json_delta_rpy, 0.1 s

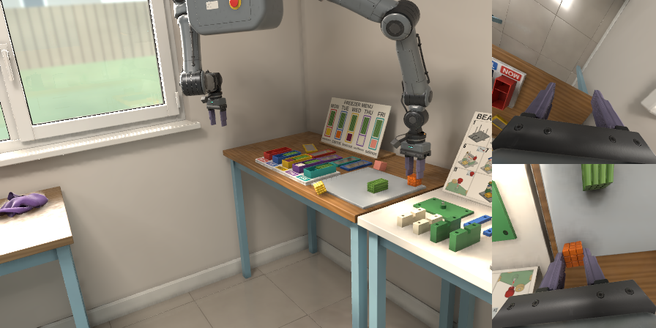R 215 -570 853, 0 0 -100, 44 90 0, 34. L 285 360 993, 0 0 -100, 18 98 0, 66. Base. Camera -1297 -863 1400, 79 54 -30, 54 -84 -9

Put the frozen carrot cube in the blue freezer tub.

{"right": {"position": {"x": -0.1, "y": 1.2, "z": 5.4}, "grip": 0.31}}
